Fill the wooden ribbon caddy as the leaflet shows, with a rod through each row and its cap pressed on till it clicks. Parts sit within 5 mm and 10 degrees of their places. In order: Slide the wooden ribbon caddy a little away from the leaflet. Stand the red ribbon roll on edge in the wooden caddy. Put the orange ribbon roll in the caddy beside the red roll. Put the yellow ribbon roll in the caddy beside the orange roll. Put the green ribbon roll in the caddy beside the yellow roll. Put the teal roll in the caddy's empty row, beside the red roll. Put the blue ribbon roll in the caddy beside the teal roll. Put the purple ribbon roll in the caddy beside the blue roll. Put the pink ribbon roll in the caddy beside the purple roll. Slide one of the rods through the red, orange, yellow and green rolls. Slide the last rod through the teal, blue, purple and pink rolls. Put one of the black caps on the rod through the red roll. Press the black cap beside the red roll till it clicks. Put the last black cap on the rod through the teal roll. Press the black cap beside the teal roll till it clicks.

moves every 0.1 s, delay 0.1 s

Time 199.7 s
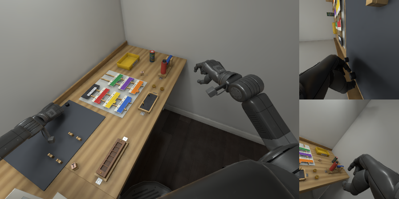C550 R554599369480582554472443577022t515521624i515572625m506543574r490540566l479539559e608607265 L364659358440564548438500422012t515472625i515434626m506456574r490460566l478461560e383588250 E480550

L500501499t500495500i500506500
Li501507500
Lt500496498i500506498
Lt501490497i501511496m500500497r500500498l501500498
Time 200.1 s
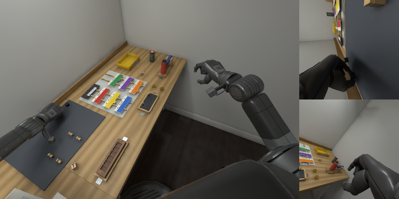C550 R554599370480582554472443577022t515521624i515572625m506543574r490540566l479539559e608607265 L364660358440564548438500422008t515470625i515437626m506456574r490460566l478461560e383588251 E480550

Lt502484494i502515494r500500497l501500497
L500499500t502483495m500500497r500500497
Lt502483495i502515495m500500497r500500497l501500497
Lm500500497r500500497
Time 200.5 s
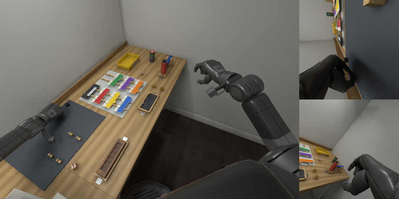C550 R554599369480582554472443577022t515521624i515572625m506543574r490540566l479539559e608607265 L364660358440564548438500422007t515470624i515439625m506456571r490460563l479461557e383588251 E480550

L501499500m500500497r500500497l500500498
Lm500500497r500500497l500500498
hold
L500499500m500500497r500499497l500499498
hold
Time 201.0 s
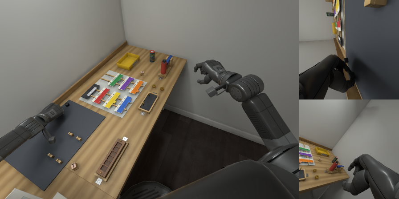C550 R554599369480582554472443577022t515521624i515572625m506543574r490540566l479539559e608607265 L364660359440564548438500422007t515469624i515438625m506456566r490460558l479460553e383588251 E480550

Lm500500497l500499498
L499491500500499500500
L500478499500499499500m500499498r499499499l500499499
L503459498500495494500
L509443495499489485500e475458489
